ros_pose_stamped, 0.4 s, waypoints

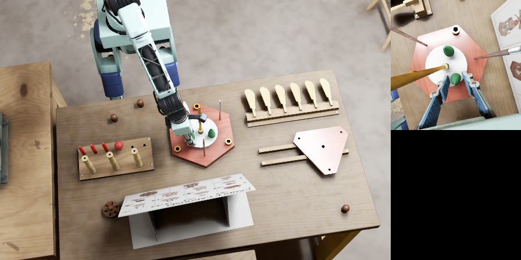R 517 171 60, -1 17 -98, 100 -1 -1, 39. Base. Camera 1294 134 1747, -43 3 -90, 16 99 -4
pose: {position: {x: 0.5169, y: 0.1711, z: 0.0597}, orientation: {x: -0.709, y: -0.699, z: -0.058, w: 0.066}}
gripper: {position: 0.0391}
base: {forward: 0.0000, left: 0.0000, turn_left: 0.000}

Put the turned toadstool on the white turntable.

pose: {position: {x: 0.5166, y: 0.1700, z: 0.0839}, orientation: {x: -0.715, y: -0.693, z: -0.059, w: 0.065}}
gripper: {position: 0.0390}
